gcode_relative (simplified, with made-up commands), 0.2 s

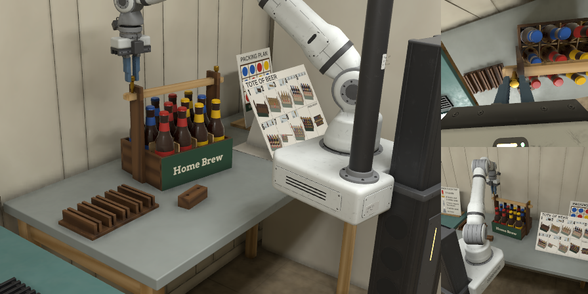R 649 304 343, 0 0 -100, 3 -100 0, 16. Base. Camera -741 1153 733, 71 -61 -35, -65 -76 2

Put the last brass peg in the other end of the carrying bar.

G91 G1 X-0.5 Y-0.6 Z-9.8 A0.0 B0.0 C0.0 S0.5
